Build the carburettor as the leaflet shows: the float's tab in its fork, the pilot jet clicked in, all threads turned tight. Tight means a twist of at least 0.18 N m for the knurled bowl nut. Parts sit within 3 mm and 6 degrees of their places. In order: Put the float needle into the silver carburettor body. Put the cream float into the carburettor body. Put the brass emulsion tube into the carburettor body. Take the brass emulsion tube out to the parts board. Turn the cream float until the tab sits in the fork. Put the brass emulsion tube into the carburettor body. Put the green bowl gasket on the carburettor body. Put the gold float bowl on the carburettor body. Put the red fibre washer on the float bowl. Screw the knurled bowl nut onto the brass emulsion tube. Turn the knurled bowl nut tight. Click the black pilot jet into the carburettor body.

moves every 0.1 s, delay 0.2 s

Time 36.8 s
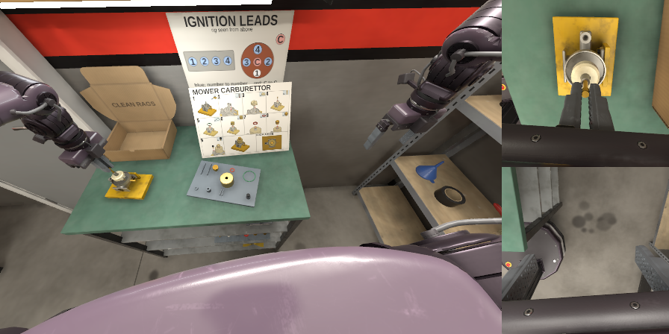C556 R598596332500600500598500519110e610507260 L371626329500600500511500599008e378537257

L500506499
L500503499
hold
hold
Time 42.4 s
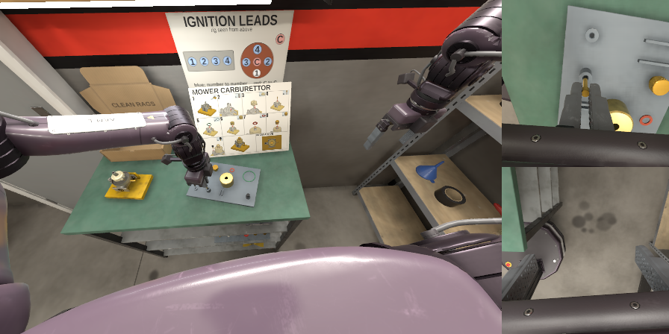C556 R598596332500600500598500519110e610507260 L454644324500600500511500599008e400544283

L499507499
L500509498
L499510498
L499507499
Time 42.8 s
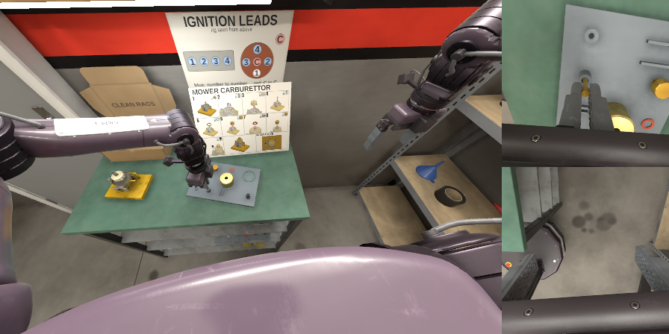C556 R598596332500600500598500519110e610507260 L454647324500600500511500599008e401546284

L499503499
hold
hold
L499500499500500500510
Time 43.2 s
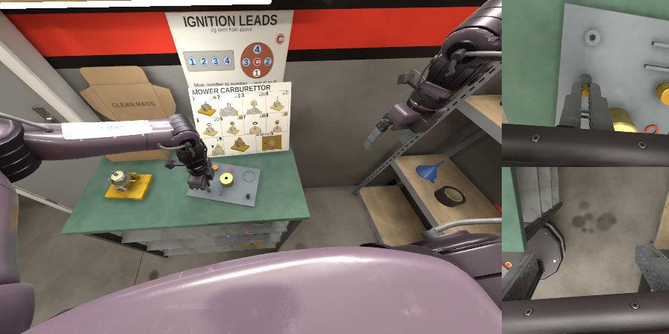C556 R598596332500600500598500519110e610507260 L454650324500600500511500599008e401547284

hold
hold
hold
hold
hold
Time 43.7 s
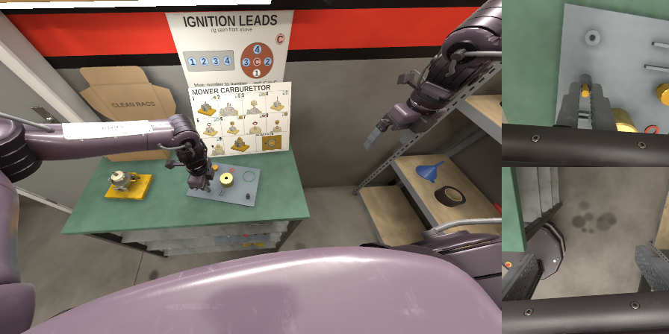C556 R598596332500600500598500519110e610507260 L454650324500600500511500599018e401547284

L500494498
L500484498
L493475499500500500534
L481470500500501500500
